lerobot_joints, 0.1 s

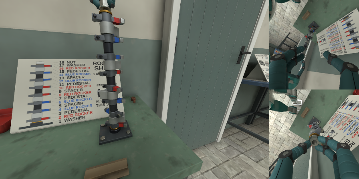R joints 147 83 -85 112 124 -103 52, 405 -220 396, 1 -1 -100, 98 18 0, 11, tips 0 -15 145, 12 17 146, -12 9 145. L joints 116 62 -45 99 -59 85 89, 458 24 428, -4 -62 -79, 96 20 -20, 48, tips 0 33 146, 12 -32 146, -12 -32 146. Torso joints 383. Base. Head -46 17. Camera 160 -68 252, 67 -68 -30, -72 -70 0
{"right_j1.pos": 147.3, "right_j2.pos": 83.0, "right_j3.pos": -84.5, "right_j4.pos": 111.7, "right_j5.pos": 124.3, "right_j6.pos": -102.9, "right_j7.pos": 52.3, "right_grip.pos": 9, "right_thumb_x.pos": 0.0, "right_thumb_y.pos": -15.0, "right_thumb_z.pos": 145.3, "right_index_x.pos": 11.5, "right_index_y.pos": 16.5, "right_index_z.pos": 145.9, "right_middle_x.pos": -11.5, "right_middle_y.pos": 9.4, "right_middle_z.pos": 144.6, "left_j1.pos": 115.5, "left_j2.pos": 61.5, "left_j3.pos": -44.6, "left_j4.pos": 99.2, "left_j5.pos": -59.5, "left_j6.pos": 84.6, "left_j7.pos": 89.5, "left_grip.pos": 38, "left_thumb_x.pos": 0.0, "left_thumb_y.pos": 32.8, "left_thumb_z.pos": 145.5, "left_index_x.pos": 11.5, "left_index_y.pos": -31.9, "left_index_z.pos": 146.4, "left_middle_x.pos": -11.5, "left_middle_y.pos": -32.2, "left_middle_z.pos": 146.3, "t1.pos": 383.4, "forward.pos": 0.0, "left.pos": 0.0, "turn_left.pos": 0.0, "pan.pos": -45.8, "tilt.pos": 17.2}

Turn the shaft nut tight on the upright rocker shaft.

{"right_j1.pos": 150.3, "right_j2.pos": 82.1, "right_j3.pos": -88.7, "right_j4.pos": 111.1, "right_j5.pos": 124.8, "right_j6.pos": -101.0, "right_j7.pos": 77.1, "right_grip.pos": 0, "right_thumb_x.pos": 0.0, "right_thumb_y.pos": 9.7, "right_thumb_z.pos": 132.5, "right_index_x.pos": 11.5, "right_index_y.pos": -0.9, "right_index_z.pos": 139.0, "right_middle_x.pos": -11.5, "right_middle_y.pos": -0.3, "right_middle_z.pos": 140.5, "left_j1.pos": 115.1, "left_j2.pos": 61.7, "left_j3.pos": -44.6, "left_j4.pos": 99.1, "left_j5.pos": -59.5, "left_j6.pos": 84.6, "left_j7.pos": 89.1, "left_grip.pos": 38, "left_thumb_x.pos": 0.0, "left_thumb_y.pos": 32.9, "left_thumb_z.pos": 145.5, "left_index_x.pos": 11.5, "left_index_y.pos": -32.0, "left_index_z.pos": 146.3, "left_middle_x.pos": -11.5, "left_middle_y.pos": -32.4, "left_middle_z.pos": 146.3, "t1.pos": 384.4, "forward.pos": 0.1, "left.pos": 0.1, "turn_left.pos": 0.0, "pan.pos": -45.7, "tilt.pos": 17.1}
